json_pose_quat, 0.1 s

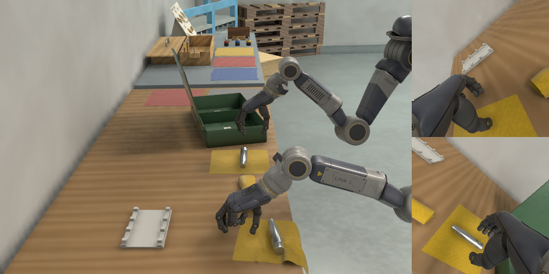R 574 -117 952, 0 0 -100, 100 0 0, 50, tips 15 14 124, 21 79 126, 4 79 125, -12 80 122, -28 81 109. L 627 318 860, 13 0 -99, -99 -1 -13, 55, tips 14 -10 125, 24 -80 126, 6 -79 125, -10 -41 66, -21 -39 59. Base. Camera 621 1350 1542, 7 -92 -38, -100 -6 -4
{"right": {"position": [0.574, -0.117, 0.952], "rotation": [0.002, -0.708, -0.707, 0.001], "gripper": 0.050, "thumb": [0.015, 0.014, 0.124], "index": [0.021, 0.079, 0.126], "middle": [0.004, 0.079, 0.125], "ring": [-0.012, 0.080, 0.122], "little": [-0.028, 0.081, 0.109]}, "left": {"position": [0.627, 0.318, 0.860], "rotation": [0.046, -0.708, 0.703, -0.047], "gripper": 0.055, "thumb": [0.014, -0.010, 0.125], "index": [0.024, -0.080, 0.126], "middle": [0.006, -0.079, 0.125], "ring": [-0.010, -0.041, 0.066], "little": [-0.021, -0.039, 0.059]}, "base": [0.000, 0.000, 0.000]}

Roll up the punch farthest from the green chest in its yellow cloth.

{"right": {"position": [0.575, -0.116, 0.952], "thumb": [0.015, 0.015, 0.124], "little": [-0.027, 0.081, 0.109]}, "left": {"position": [0.633, 0.318, 0.854], "rotation": [0.049, -0.708, 0.703, -0.050], "gripper": 0.040, "thumb": [0.015, -0.017, 0.124], "index": [0.023, -0.079, 0.126], "middle": [0.006, -0.079, 0.126], "ring": [-0.010, -0.040, 0.066]}}
